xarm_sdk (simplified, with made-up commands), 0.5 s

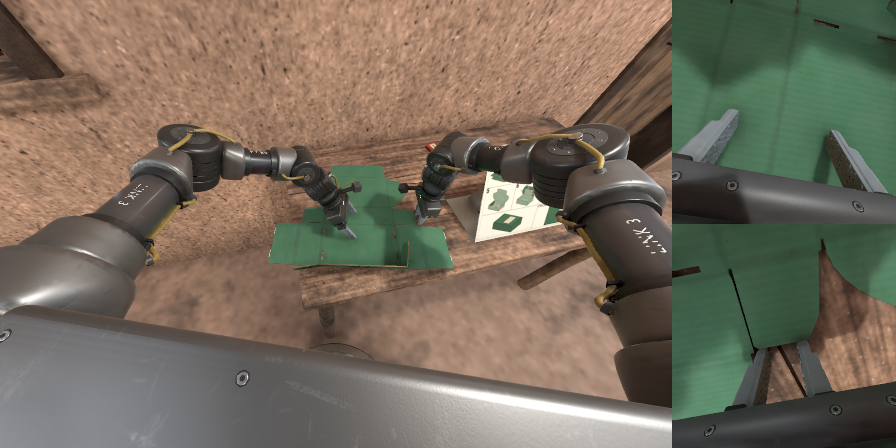R 634 -210 13, 5 -1 -100, 99 16 5, 30. L 571 17 18, 4 -51 -86, -100 -8 0, 95. Base. Head 8 55. Camera 119 10 650, 57 8 -82, 14 -99 0
right.set_servo_cartesian([634.0, -209.7, 13.5, 177.2, 1.3, 99.1])
right.set_gripper_position(233)
left.set_servo_cartesian([571.3, 17.4, 18.0, -179.9, -30.7, -85.3])
left.set_gripper_position(733)
base.move(0.0, 0.0, 0.0)
head.move(8.1, 54.9)

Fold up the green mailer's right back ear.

right.set_servo_cartesian([631.4, -202.2, 18.5, 171.6, -0.4, 93.7])
right.set_gripper_position(232)
left.set_servo_cartesian([568.4, 17.8, 5.9, -179.8, -30.2, -85.7])
left.set_gripper_position(742)
head.move(7.9, 54.9)
